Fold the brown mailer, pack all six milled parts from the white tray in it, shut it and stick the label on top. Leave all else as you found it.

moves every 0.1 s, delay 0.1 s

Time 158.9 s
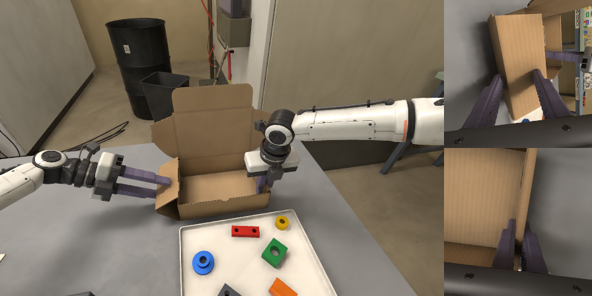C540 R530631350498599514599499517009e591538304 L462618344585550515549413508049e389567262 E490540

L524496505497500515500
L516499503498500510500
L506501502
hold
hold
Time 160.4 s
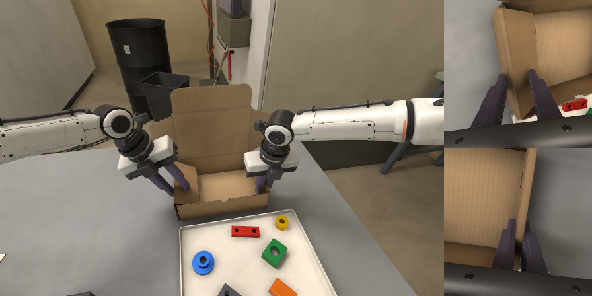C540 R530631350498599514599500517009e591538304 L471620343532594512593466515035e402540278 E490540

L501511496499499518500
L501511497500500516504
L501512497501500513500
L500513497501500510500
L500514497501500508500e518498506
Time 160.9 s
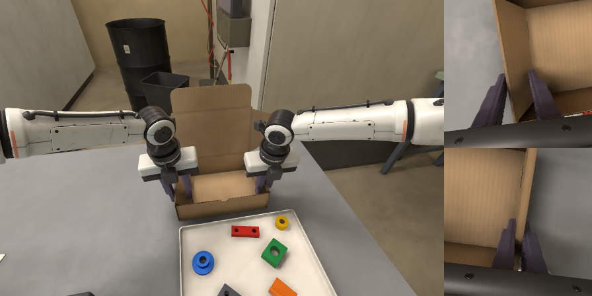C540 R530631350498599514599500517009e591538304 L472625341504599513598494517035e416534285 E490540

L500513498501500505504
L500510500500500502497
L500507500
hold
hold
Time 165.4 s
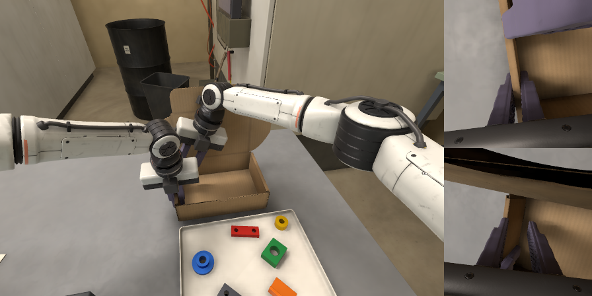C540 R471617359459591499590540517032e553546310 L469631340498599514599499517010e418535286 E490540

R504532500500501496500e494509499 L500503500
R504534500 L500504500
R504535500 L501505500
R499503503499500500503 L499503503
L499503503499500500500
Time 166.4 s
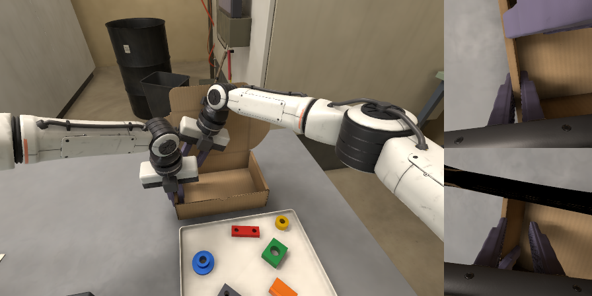C540 R471617359456590497589544516036e554547309 L469630341498599514598499517010e418535285 E490540

R499483500
R500485501500500500507
R500492500
hold
R500500500
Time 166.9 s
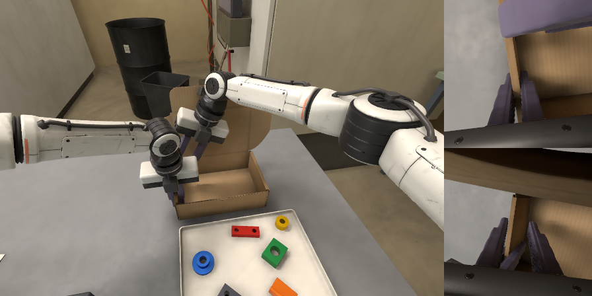C540 R471611359457590498589543516033e555544310 L469631341498599514598500517010e418535285 E490540

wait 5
R500501501
hold
hold
hold
R500500500500500500517 L500502499500500500531
hold
hold
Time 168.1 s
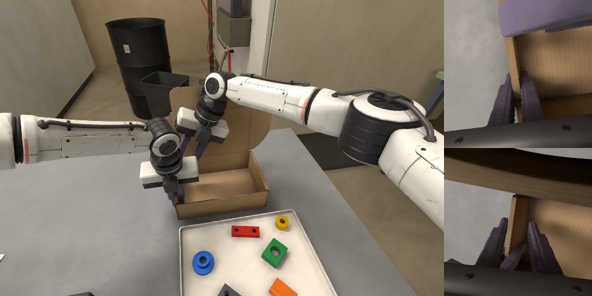C540 R471611359457590498589543516033e555544310 L469631340498599514598500518010e418535285 E490540

hold
hold
hold
R504495499 L500493501
R511485497501499500500e514488501 L500479502e498497500
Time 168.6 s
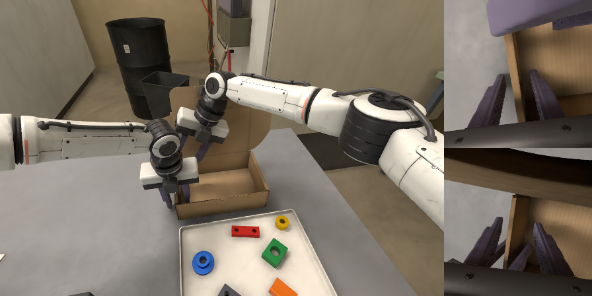C540 R471611359457590498589543516050e555544310 L469631340498599514598500517041e418535285 E490540

R526481494501497499500e530484501 L499463502501500499500e492479495
R545488489502496499500e548489498 L495450502501499497500e488469492
R558495484503493498500e559493493 L484447502502493492500
R562498479504489496500e558493488 L469453500504486484500
R556501474507482494500 L455460499505481477500
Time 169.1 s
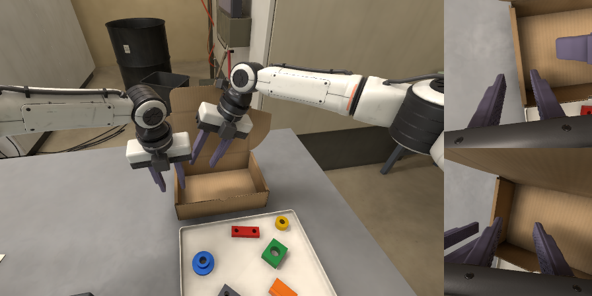C540 R489605354459591499588541523050e575538308 L465611341503599516597494522041e410524281 E490540

R545504468510473491500 L449464497504480473500
R534507465511466488500 L451467497502480472500
R523509465510464487500 L453469498500481473500e455515449
R514510467508463488500 L459474499499485476500e470512460
R508510468507462488500 L469480499499489482500
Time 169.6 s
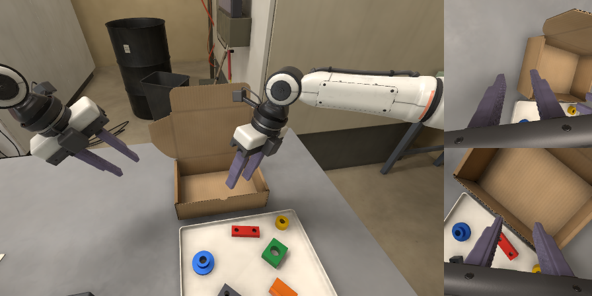C540 R511607338475597500570518569050e594535302 L441591340540587530570450552041e378528254 E490540

R506512468506462487500e488495505 L482489500499493489500
R506515468504463487500e485495506 L492496500
R505520474502470490500e488500505
R503528484501480494500
R501525492500490497500
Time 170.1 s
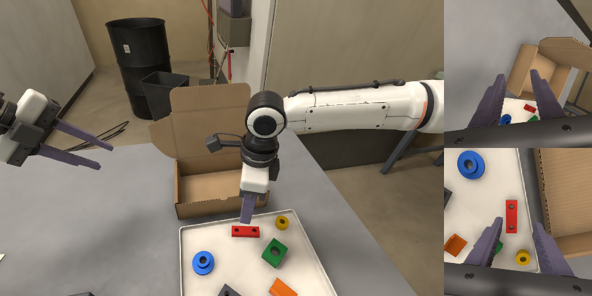C540 R515614321497600500513500599050e589533304 L431585340552579534553439559041e372531246 E490540

R501512497
R500502499
R500500500500500500500
hold
hold
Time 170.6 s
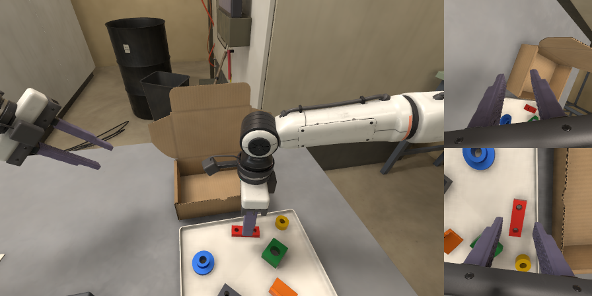C540 R515621319500600500503500600050e587535305 L431585340551579534553440559041e372531246 E490540

R500512500
R499525499
R499529499
R500525500
R500515500
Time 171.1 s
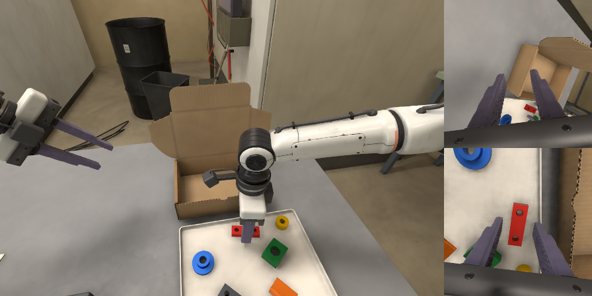C540 R515630319500600500503500600049e586540305 L431585340551579534553440559041e372531246 E490540

hold
hold
hold
R501510499497500500460
R501510499497500500460
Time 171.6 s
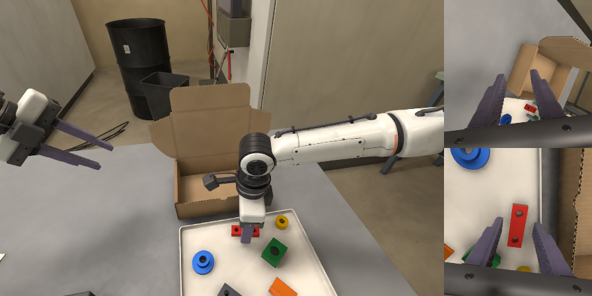C540 R515630320499600503504497600049e586541306 L431585340551579534553440559041e372531246 E490540

R501510499497500499460
hold
hold
hold
hold
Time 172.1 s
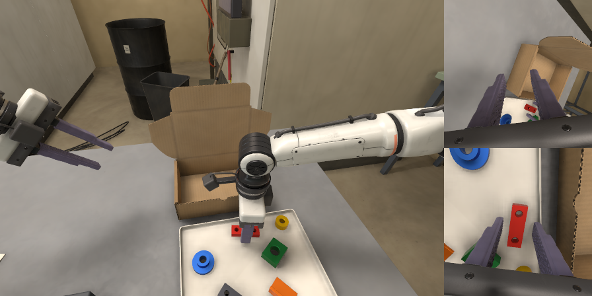C540 R515630321500600504504496600037e586541306 L431585340551579534553440559041e372531246 E490540

R501511493496499499473
R502509493
R502498493
R502486493e502490499 Le500499500
R500473498498500500500e502484499
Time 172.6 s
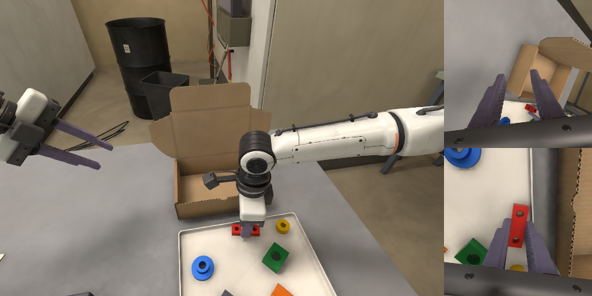C540 R515629319500600501503499600023e586540305 L431585340551579534553440559041e372531246 E490540

R500469500e504483498
R500480500
hold
hold
R500500500
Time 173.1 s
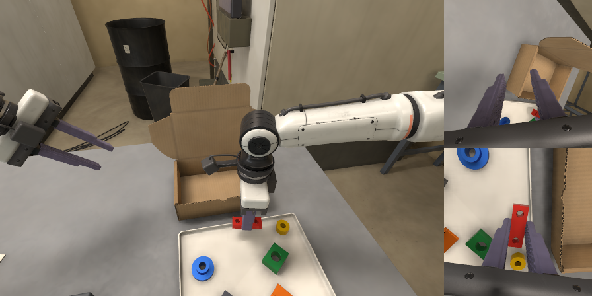C540 R515620319500600500503500600023e587535305 L431585340551579534553440559041e372531246 E490540

R500497500
R498481504500498500500
R494466511500495500500
R483472531500493500500
R473486551500492500500
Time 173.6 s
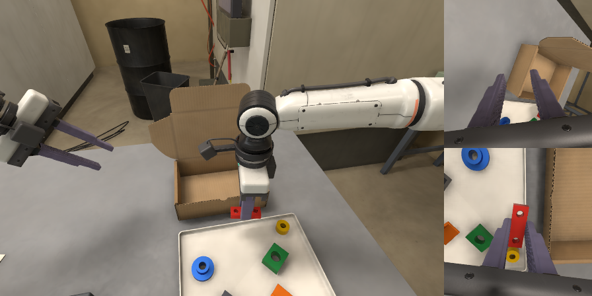C540 R513610323499600500498500600023e586532305 L431585340551579534553440559041e372531246 E490540

R468497560500493500500e450503512
R468503559501494500500e446506509
R476518544502495500500e457514505
R485536528502497500500e470522502
R493547514e484526500
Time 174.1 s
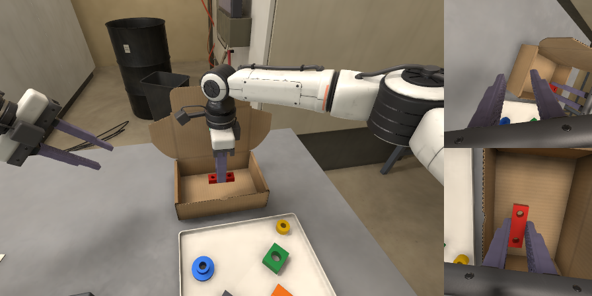C540 R499613350500600499487502599023e562535310 L431585340551579534553440559041e373531246 E490540

R498547505e493526499
R500538501e496519499
R501525500
R500514500
hold
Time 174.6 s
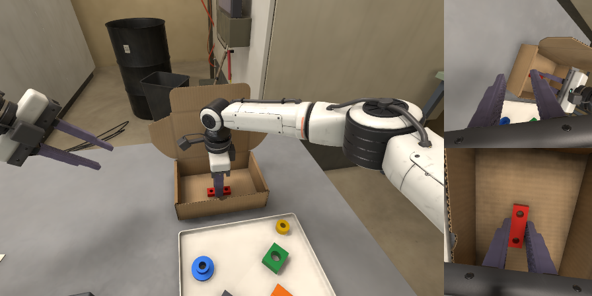C540 R497631352500600500487500599023e556546310 L431585340551579534553440559041e372531246 E490540

hold
R500509500500499500531
hold
hold
hold
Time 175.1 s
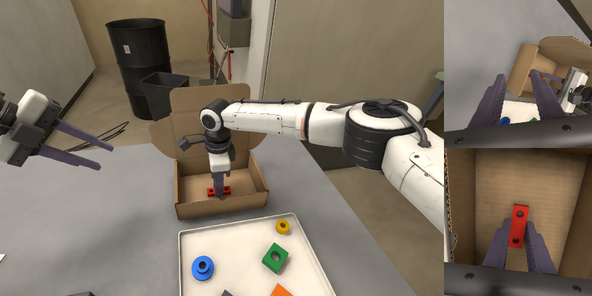C540 R497631353500600500486500599023e556546310 L431585340551579534553440559041e372531246 E490540

R500507500
hold
R500497499
R500485500
R500470500
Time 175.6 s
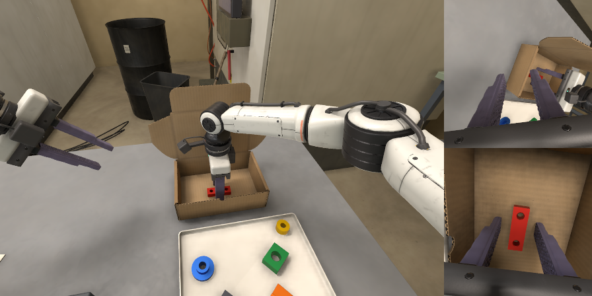C540 R497632352500600500486500599054e556547309 L431585340551579534553440559041e372531246 E490540

R500454498500501500500
R502445494500502500500e511468500
R504457474500508500500
R507477451499515500500
R508492437499519500500
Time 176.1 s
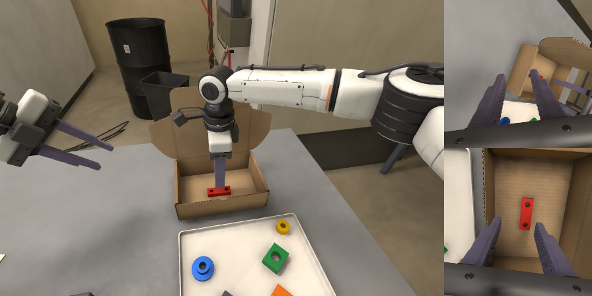C540 R498610344500600501494499600054e563534310 L431585340551579534553440559041e373531246 E490540

R509498434499520500500e528489495
R508501433499520500500e521489495
R508503433498520500500
R509505433498519500500
R509507433498519500500
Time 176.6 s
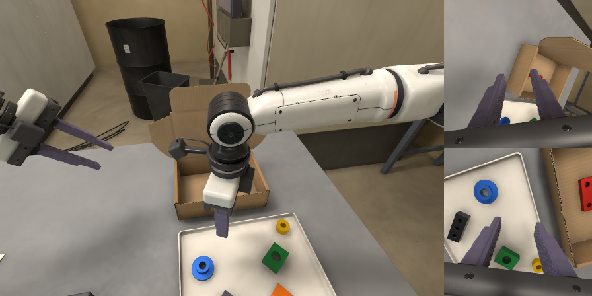C540 R503609309499600502531499595054e577528307 L431585340551579534553440559041e372531246 E490540

R508510434498520500500e496500501
R507514437498519500500e489502503 L500500500
R505523454499513500500e485509504
R503530475499507500500
R501522489498503500500
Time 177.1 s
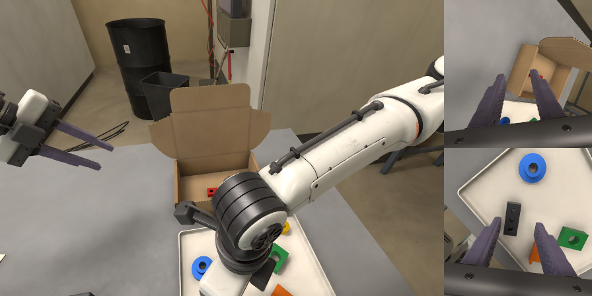C540 R507617280500600502557499582054e574529308 L431585340551579534553440559041e372531246 E490540

R501508496
hold
hold
R500500500500500500540
R500500500500500500540
R500500500500500500540
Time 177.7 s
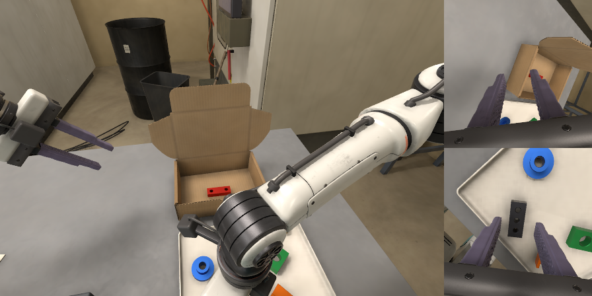C540 R507621278499600500559500581054e573533308 L431585340551579534553440559041e372531246 E490540

R500500500500500500537
hold
hold
R500500499
R499502487499498498500
R499503472498495496500
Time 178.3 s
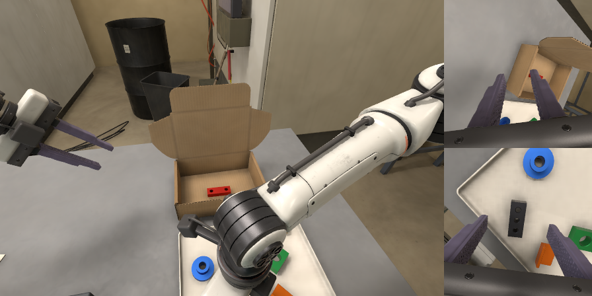C540 R507621278499600500559500581097e573533309 L431585340551579534553440559041e372531246 E490540

R499503463497493495500
R500504461497493495500
R500503469498494496500
R500501485
hold
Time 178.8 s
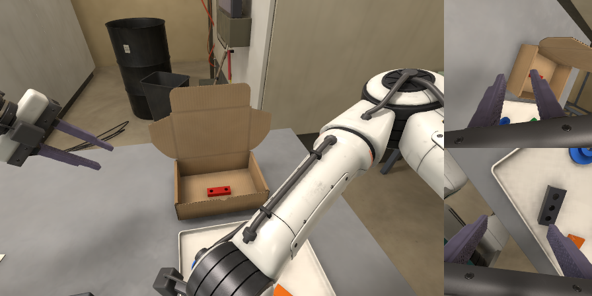C540 R507623261508600497549499587097e557536310 L431585340551579534553440559041e373531246 E490540

hold
hold
hold
hold
R500500500500500499460
R500500500500500499460
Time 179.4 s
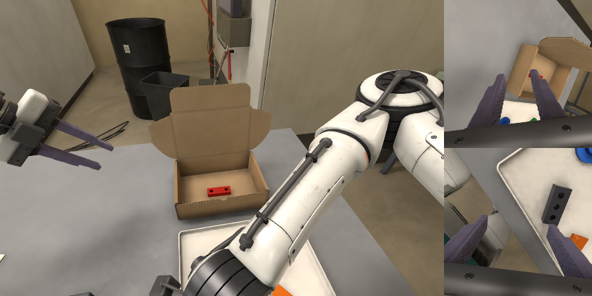C540 R506623260508600497549499587097e556536310 L431585340551579534553440559041e372531246 E490540

R500500500500500500460
R500500500
R500500500500500500467
hold
R500501501
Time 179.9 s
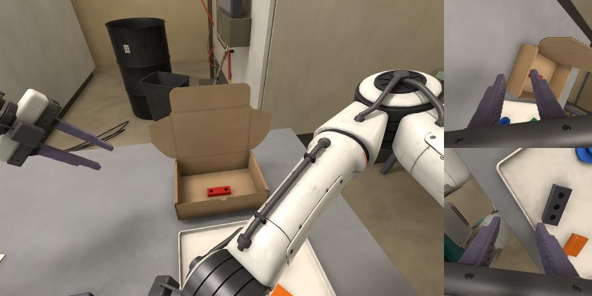C540 R506623260509600496549499587057e556536310 L431585340551579534553440559041e372531246 E490540

R500502510500502502500e511497500
R500502522501504503500
R500502529502505504500
R500504531502505504500
R501509528502504503500
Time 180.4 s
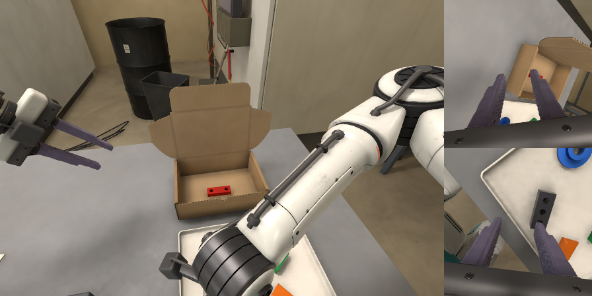C540 R506623268505600497553500585054e563535310 L431585340551579534553440559041e372531246 E490540

R501515523502503503500
R500519513501502502500
R500521504
R500514500
R500505500
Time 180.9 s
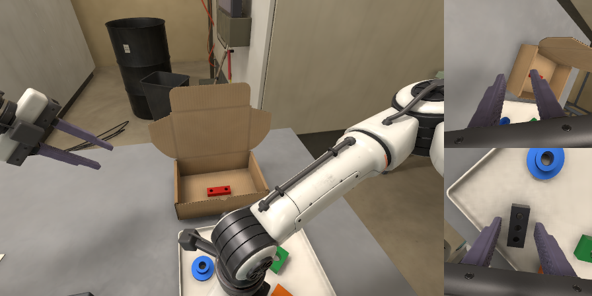C540 R507631277501600499557500582054e570540309 L431585340551579534553440559041e372531246 E490540

hold
R500500500
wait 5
R500486499
R501474499500499500500e503482499
R505476498500490500500e505480498
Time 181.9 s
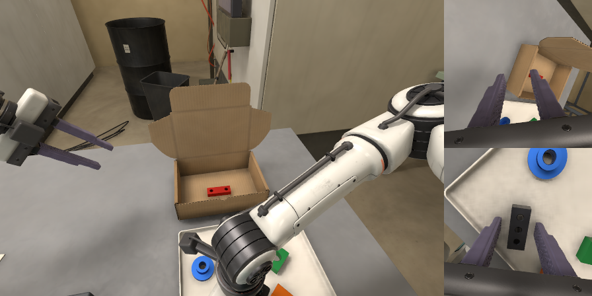C540 R507631277500600499557500582054e570539309 L431585340551579534553440559041e372531246 E490540

R510486495500480500500
R514494494500474500500
R515499494500471500500
R516501493500471500500
R516502492500471500500
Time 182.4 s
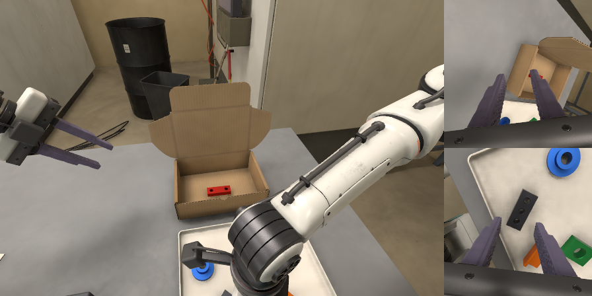C540 R512623275500600500524500597054e575532308 L431584340551579534553440559041e372530246 E490540

R515507493500472500500e508497498
R513512494500475500500
R508519496500484499500
R503522498
R501515500
